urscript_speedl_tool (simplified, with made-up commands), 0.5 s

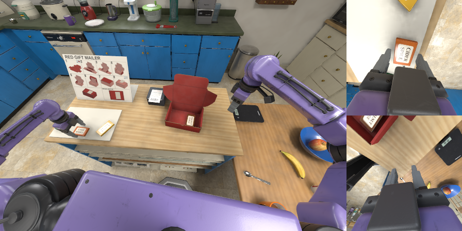R 295 442 351, 0 100 0, 70 -1 72, 40. L -566 619 316, -1 100 0, -12 0 -99, 70. Base. Head 10 56. Camera 657, 0 83 56, 100 0 0

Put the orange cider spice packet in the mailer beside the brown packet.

right: speedl(in_tool([0.000, 0.000, 0.000, 0.00, 0.00, 0.00]), a=5)
right: rq_move(147)
left: speedl(in_tool([0.000, 0.000, 0.012, -0.01, 0.01, 0.00]), a=5)
left: rq_move(103)
set_base([0.000, 0.000, 0.000])
set_head([0.00, 0.00])
